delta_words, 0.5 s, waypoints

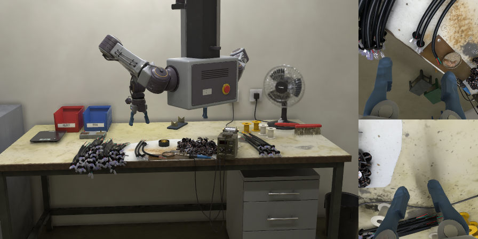R 143 514 2262, 0 100 0, -7 0 100, 28. L -201 469 1922, 0 100 0, 89 0 46, 72. Base. Camera 653, 0 23 97, 100 1 0

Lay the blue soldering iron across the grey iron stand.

R right 0 open 1 L right 0 B483557455
